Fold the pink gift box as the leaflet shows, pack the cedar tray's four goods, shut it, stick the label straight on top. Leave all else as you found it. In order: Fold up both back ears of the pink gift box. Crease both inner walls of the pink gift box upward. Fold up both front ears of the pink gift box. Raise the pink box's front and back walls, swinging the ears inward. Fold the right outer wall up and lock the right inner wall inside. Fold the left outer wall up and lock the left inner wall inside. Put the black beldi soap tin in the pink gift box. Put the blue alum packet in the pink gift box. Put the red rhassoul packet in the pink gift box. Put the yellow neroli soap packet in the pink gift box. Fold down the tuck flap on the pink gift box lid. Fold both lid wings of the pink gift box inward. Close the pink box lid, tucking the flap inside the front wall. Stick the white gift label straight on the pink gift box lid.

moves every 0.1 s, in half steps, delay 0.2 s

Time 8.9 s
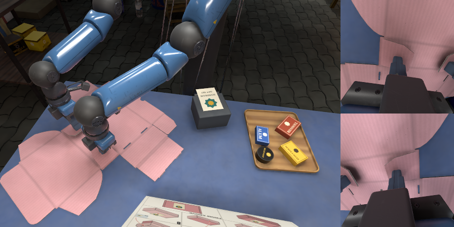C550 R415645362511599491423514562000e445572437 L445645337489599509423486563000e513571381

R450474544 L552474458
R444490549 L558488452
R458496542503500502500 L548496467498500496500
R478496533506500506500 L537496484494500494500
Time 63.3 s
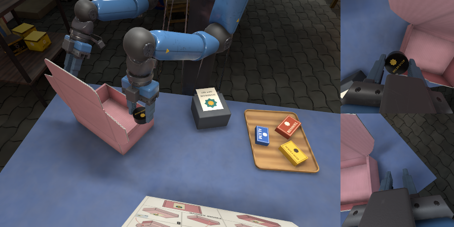C550 R405621403463579451420500560026e474587495 L470619354493599486415501552053e535584409

L388512532501510503500
L400520525499508502500
L426526514499506502500
L456528502501504503500
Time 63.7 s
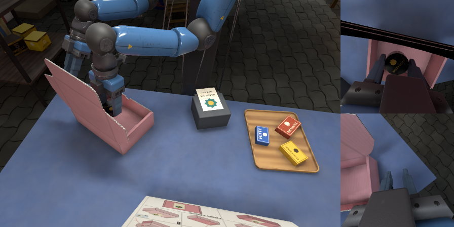C550 R405621403463579451420500560026e474587495 L446622361491599486419501558053e521578406

L481518497
hold
L500498500
hold
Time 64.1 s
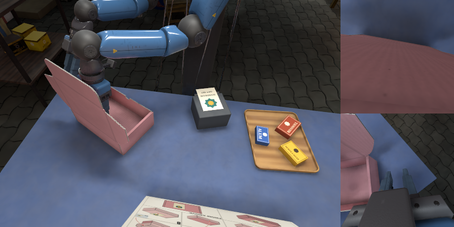C550 R405621403463579451420500560026e474587495 L440626361490599487420500560053e517577405

L500500500
L500508500
L500516500
L501530498
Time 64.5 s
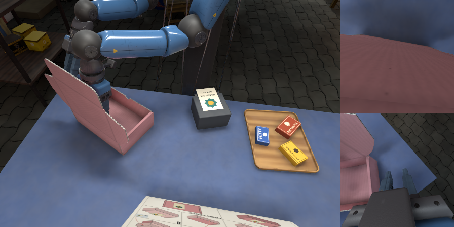C550 R405621403463579451420500560026e474587495 L440627361490599487420500560053e517577405

L501546498
L500558500
L500562500
L500558500
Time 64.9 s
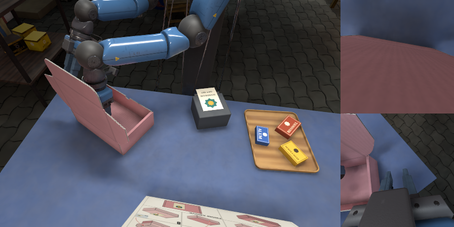C550 R405621403463579451420500560026e474587495 L440636361490599487420500560053e517577405

L500546500
L502532501
L502518501500500500509
L500508500
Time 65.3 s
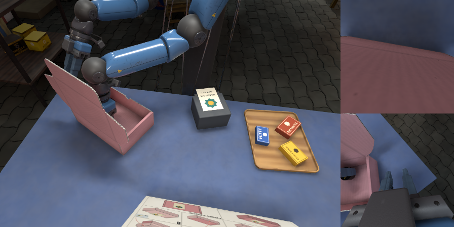C550 R405621403463579451420500560026e474587495 L440647361490599487420500560053e516576405

hold
hold
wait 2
L502480501
L502456501
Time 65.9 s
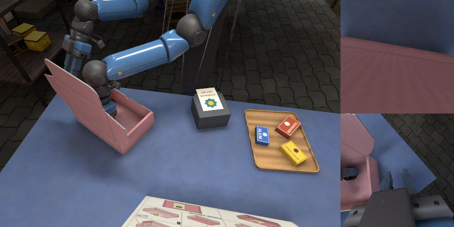C550 R405621403463579451420500560026e474587495 L440648361490599487420500560062e516576405

L500432500
L500416500
L511422502500498500500
L529436503
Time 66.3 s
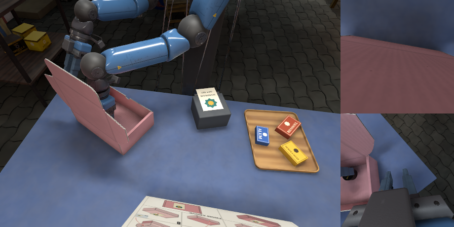C550 R405621403463579451420500560026e474587495 L440637361490599487420500560062e517577405

L564454494501498498500
L595468483502496497497
L613482474504494498500
L618490470504492498500
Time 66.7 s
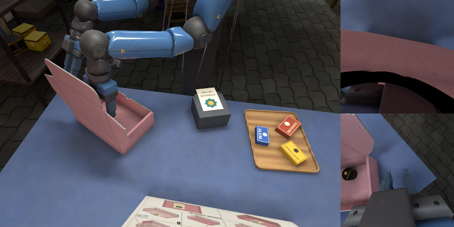C550 R404621403463579451420500560026e474587495 L450624360490599487419500558062e526581407

L618498470502492497500
L617502467501494498500
L617508467501492498500
L616510466501492498500
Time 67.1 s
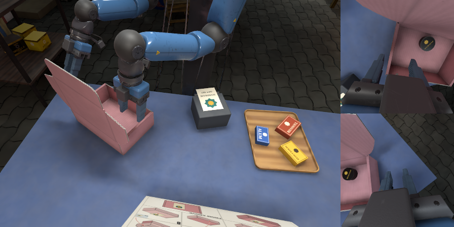C550 R405621403463579451420500560026e474587495 L476622354491599488416499554059e541585412

L617516465501490498500
L615522463498488499500
L614528462497488498500
L612534461497488498500
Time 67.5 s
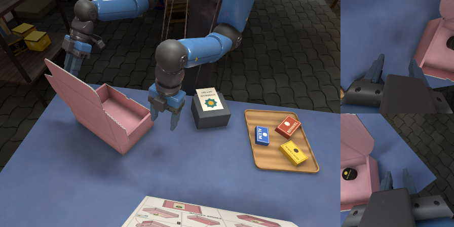C550 R405621403463579451420500560026e474587495 L502624347492599489412499548059e551587418

L611542463494486498500
L610546467493484496500
L614540479497486493500
L620526493503486492500
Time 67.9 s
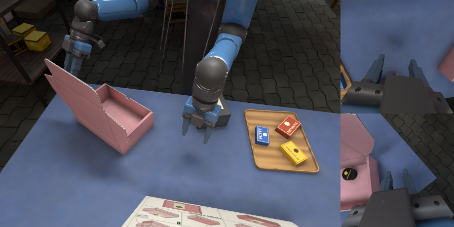C550 R405621403463579451420500560026e474587495 L526632339494599485408500539059e555587423

L622512511508486491500
L621500527513490492500
L618488539517492492500
L613480546522492493500
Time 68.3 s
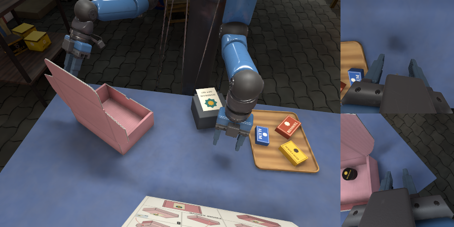C550 R405621403463579451420500560026e474587495 L552637339500599489405504530059e555587425

L605478548522494495500
L593484547520496499500
L570498536516496501500
L547508524512498500500
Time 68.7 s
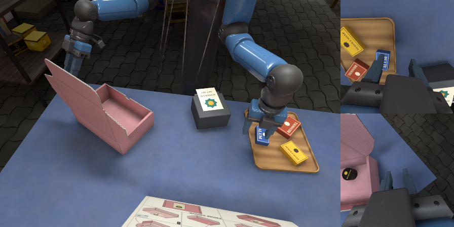C550 R405621403463579451420500560026e474587495 L576632349503600504403502526059e556587424

L524508511
hold
hold
hold
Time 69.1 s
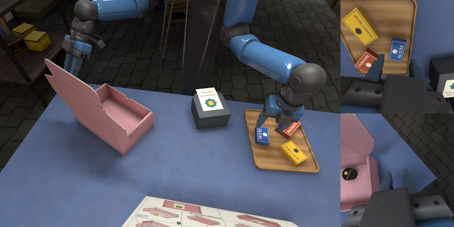C550 R405621403463579451420500560026e474587495 L584633354502599510403500525059e556587422

L501508503
L501520503500498500500
L501534503
L499546504500498500500
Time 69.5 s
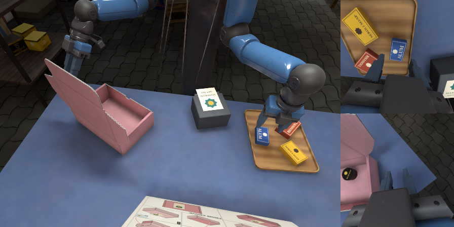C550 R405621403463579451420500560026e474587495 L584635354503599510403500525059e556587423

L499548504
L501542503
L500530500
L500520500
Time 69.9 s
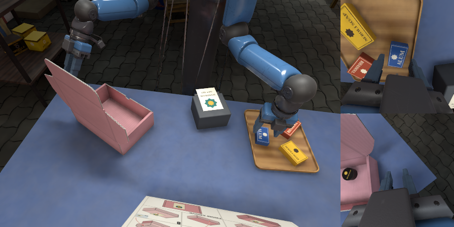C550 R405621403463579451420500560026e474587495 L584644355502599511403500523059e556588424

L500510500
hold
hold
L500500500500500500497
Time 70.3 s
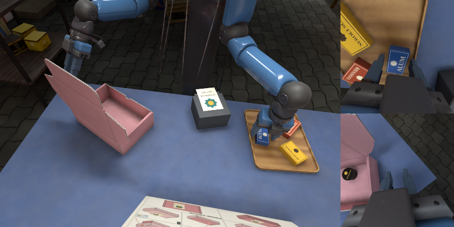C550 R405621403463579451420500560026e474587495 L584648355503599510403500523059e556588424

hold
hold
L500498500500500500497
hold
L500500500500500500497
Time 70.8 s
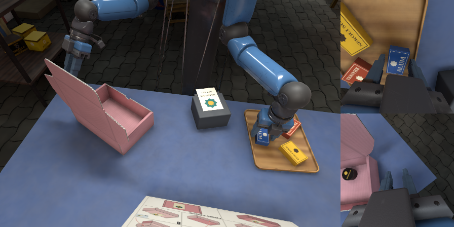C550 R405621403463579451420500560026e474587495 L584648355503599510403500523053e556588424

hold
L500500500500500500497
hold
L499498502500500500497
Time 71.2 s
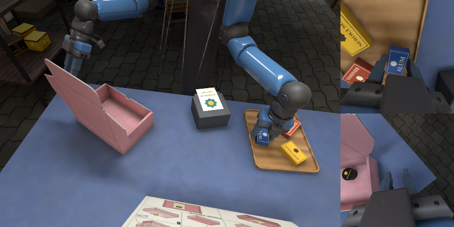C550 R405621403463579451420500560026e474587495 L584649355503599510403500523047e556588424

hold
L500500500500500500497
hold
L500500500500500500497
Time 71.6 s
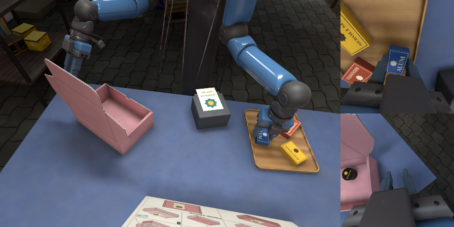C550 R405621403463579451420500560026e474587495 L584648355503599510403500523043e556587424

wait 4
L502480501
L498458499
L481442490497502498500
L456436480494506498500
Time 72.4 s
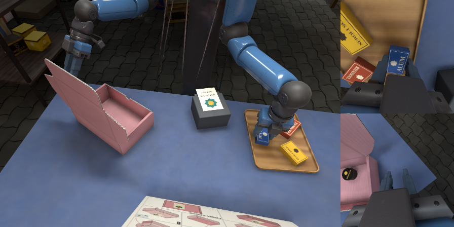C550 R405621403463579451420500560026e474587495 L584645355503599510403500523043e556588424

L426452468489510498500
L401474458486512500500
L388486459483514501500
L384488464479514503500
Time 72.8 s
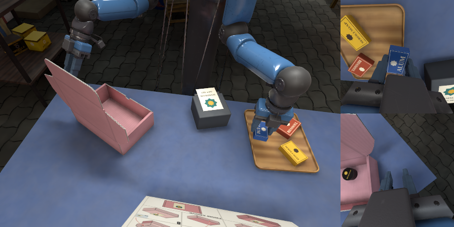C550 R405621403463579451420500560026e474587495 L572634349505600504404504529043e555588425

L382486472477512506500
L379484480476510511500
L378480489475510517500
L378478496473510518500
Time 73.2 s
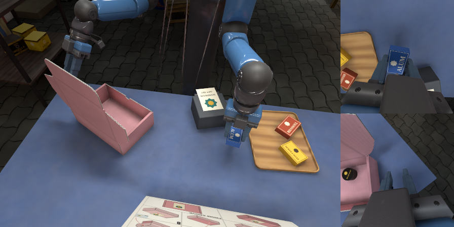C550 R405621403463579451420500560026e474587495 L546631342502599488407507537043e556587427

L375474501473510523500
L375474508475508527500
L376472514479508529500
L376470517482510531500
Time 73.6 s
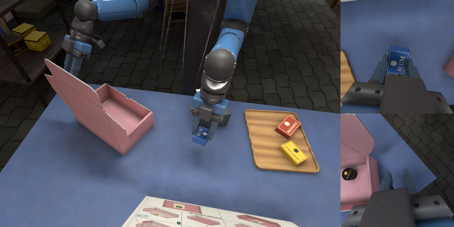C550 R405621403463579451420500560026e474587495 L518626341487594469410501543043e559587431

L378472522486512532500
L378474529491512528500
L380478536501512520500
L385482547512512510500
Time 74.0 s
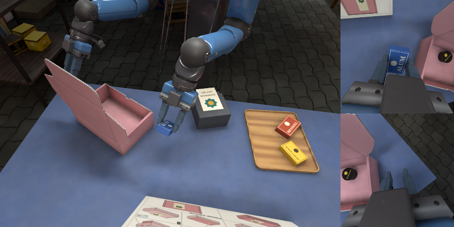C550 R405621403463579451420500560026e474587495 L491620346465584460414488550043e560587430

L394490559523512494500
L406496570533514479500
L427504574538512465500
L448512576538510453500
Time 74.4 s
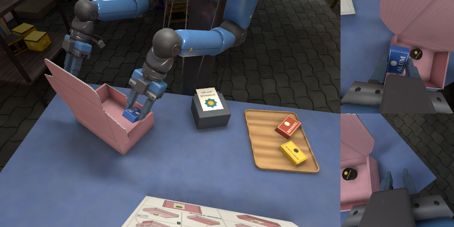C550 R405621403463579451420500560026e474587495 L467617357461588473419481556043e547587419

L462518568535510451500
L467522557528508454500
L476528537519506464500
L483528515512504479500
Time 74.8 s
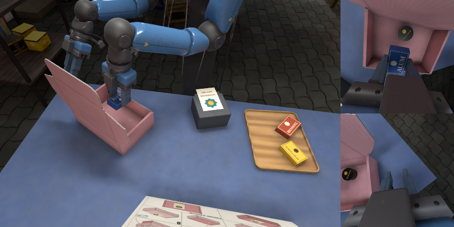C550 R405621403463579451420500560026e474587495 L455621373492600501419493558043e525581409

L492518504506500492500
L497504501501500498500
hold
hold
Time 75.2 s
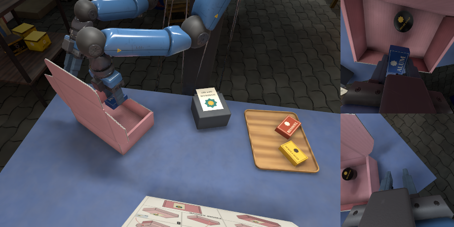C550 R404621403463579451420500560026e474587495 L452626376506599509419500559043e519578407

L500506500
L500518500
L500532500500498500500
L502546501
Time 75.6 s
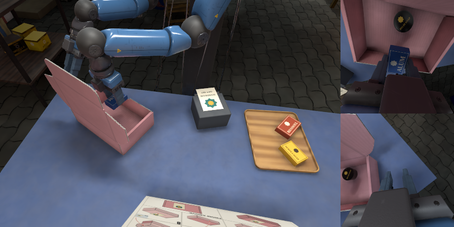C550 R405621403463579451420500560026e474587495 L452627376506599509420500559043e519578407

L501560503
L499564502
L500558500
L500546500
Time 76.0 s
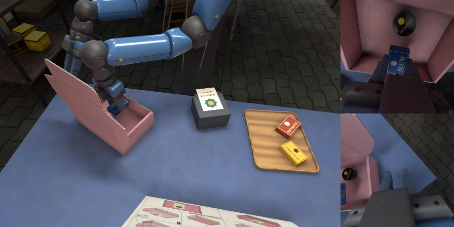C550 R405621403463579451420500560026e474587495 L452639376506599509419500559043e519578407

L500532500
L500518500500500500509
L500508500
L500500500
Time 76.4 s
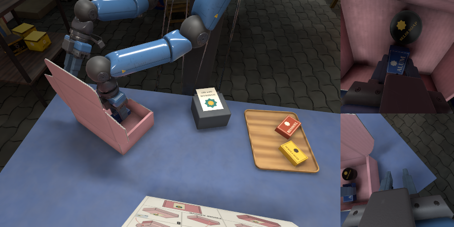C550 R405621403463579451420500560026e474587495 L452648376506599509419500559043e519578406

hold
hold
hold
L500478500
L500452500
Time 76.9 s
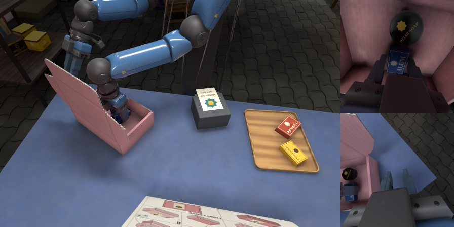C550 R405621403463579451420500560026e474587495 L452649376506599509419500559052e519578406

L500426500
L503412499499498502500
L515418491497492508500
L530434479494484513500
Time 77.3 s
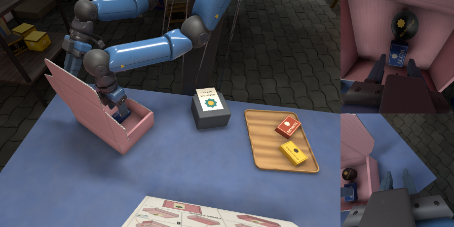C550 R405621403463579451420500560026e474587495 L452636376506599508419500559052e520578407

L549456455486470524500
L562472431481456536519
L568484418478452541500
L571490415477450542500
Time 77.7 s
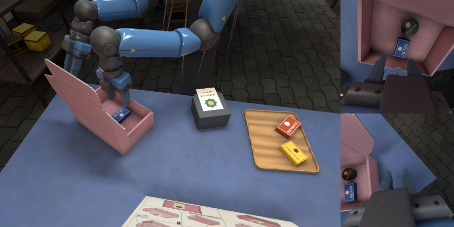C550 R404621403463579451420500560026e474587495 L460623369490599500411491544052e535584411

L573494414476448539500
L575496415479446536500
L586500418482442534500
L595502421486438529500
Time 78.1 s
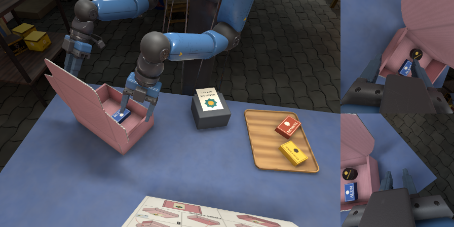C550 R405621403463579451420500560026e474587495 L476621350465590474406467511071e553587422

L607506429493436524500
L616510437502434518500
L620512452512434510500
L621516465520434506500
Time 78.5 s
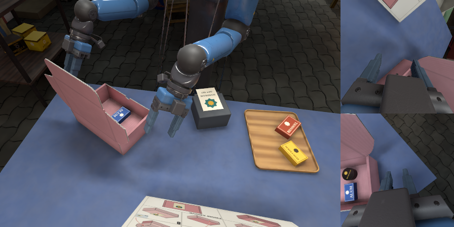C550 R405621403463579451420500560026e474587495 L498621334465580451419448472071e559587431

L619520480529436503500
L618520492535440497500
L619518502537440495500
L622518511535440497500
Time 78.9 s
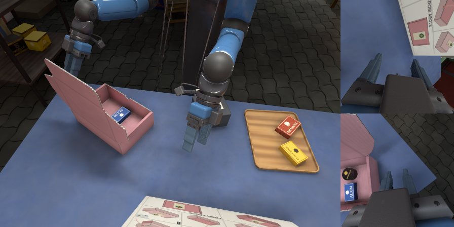C550 R405621403463579451420500560026e474587495 L524625328485588454446454429071e557587429

L625516520533438498500
L628514532530438498500
L627512540526440498500
L624510548523442498500
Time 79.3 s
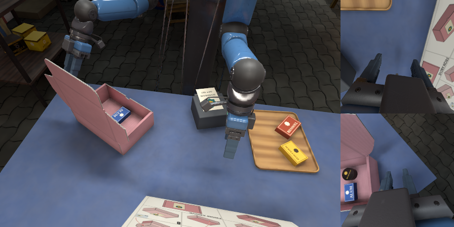C550 R405621403463579451420500560026e474587495 L551628331502597476485476404071e555587423

L620508558520444499500
L615506562516448498500
L613506565513450499500
L611506568510452499500
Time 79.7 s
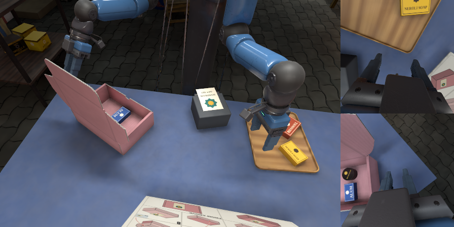C550 R405621403463579451420500560026e474587495 L578630343508599494527492404071e556587423

L605508569510454499500
L595512563510458499500
L570518546506470499500
L545520530503480499500
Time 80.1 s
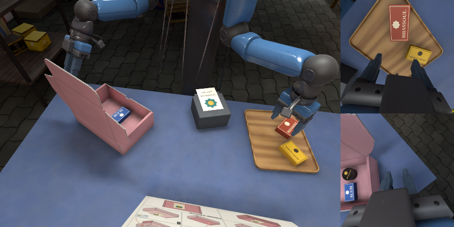C550 R405621403463579451420500560026e474587495 L601631358508600504559498419071e557587423

L523514515503490499500
hold
hold
hold
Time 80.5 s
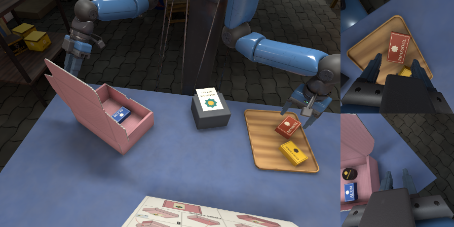C550 R405621403463579451420500560026e474587495 L610634363507599507569500428071e558587422

L502508504
L506516506
L509530508500502500500
L511542509
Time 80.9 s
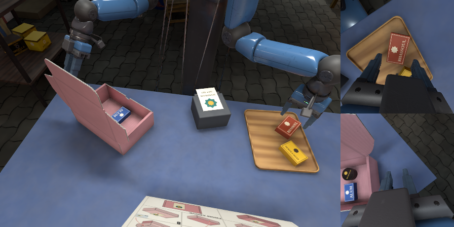C550 R405621403463579451420500560026e474587495 L610636364507599507569500427071e557587422

L509544508
L505540503
L500530500
L500520500
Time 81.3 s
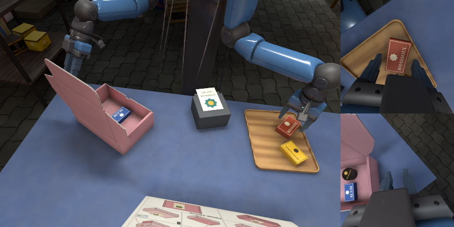C550 R405621403463579451420500560026e474587495 L612645366507599507568500427071e557587423

hold
hold
L500500500500500500497
L500500500
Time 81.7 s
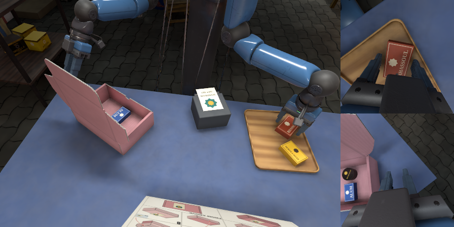C550 R405621403463579451420500560026e474587495 L612648366508599507568500427071e557587423

hold
L500498500500500500497
L500498500500500500497
L500500500500500500497
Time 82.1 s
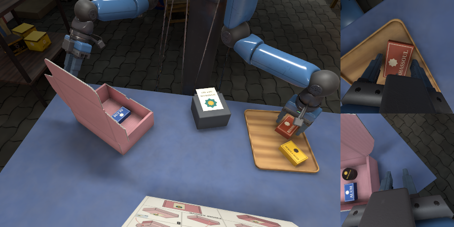C550 R405621403463579451420500560026e474587495 L612648366507599507568500427066e557587423

L500500500500500500497
L500500500500500500497
L500500500500500500497
L500500500500500500497
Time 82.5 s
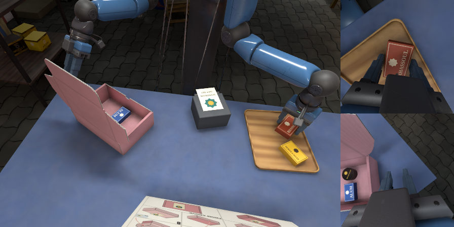C550 R405621403463579451420500560026e474587495 L612648366507599507568500427060e557587423

L500498500500500500497
L500498500500500500497
L500500500500500500497
L500500500500500500497
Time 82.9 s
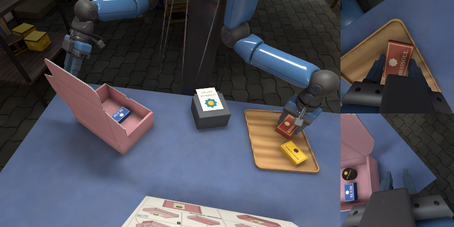C550 R405621403463579451420500560026e474587495 L612648365507599507568500427055e557587423

hold
L500500500500500500497
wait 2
L500478500
L497456498500502500500
L480440487500514500500
L455434473498528499500
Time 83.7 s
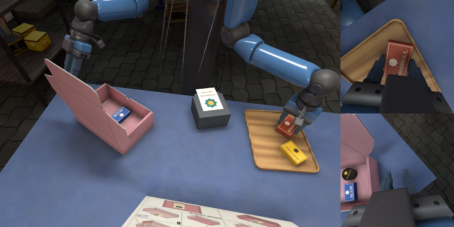C550 R405621403463579451420500560026e474587495 L612645365508599507568500427054e557587423

L428446457498544499500
L405464444498558499500
L395476441497564498500
L390480444497566498500
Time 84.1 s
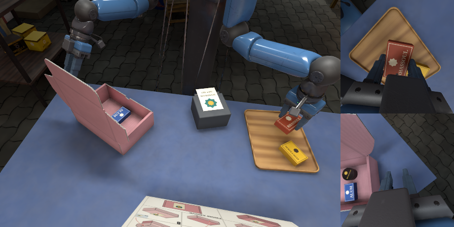C550 R405621403463579451420500560026e474587495 L600633358510599504546499411054e556588425

L388482452497566501500
L385482460497568501500
L384480469496568499500
L380480478493568500500
